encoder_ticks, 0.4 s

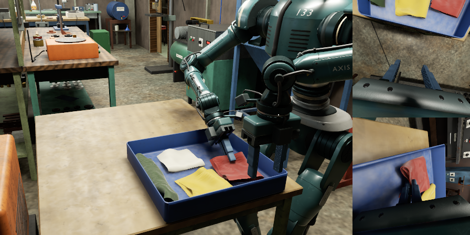R joints 42 35 -84 108 63 -34 -113, 329 46 27, 4 76 -65, 3 64 76, 5. L joints 101 62 -112 105 92 -77 -52, 444 313 164, 1 1 -100, -100 8 -1, 57. Torso joints 440. Base. Camera 891 757 518, -43 -83 -37, -89 45 2
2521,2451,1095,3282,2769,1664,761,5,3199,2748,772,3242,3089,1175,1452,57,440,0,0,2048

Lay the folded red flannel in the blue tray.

2522,2455,1094,3283,2773,1666,756,4,3199,2748,772,3242,3089,1175,1452,57,440,0,0,2048
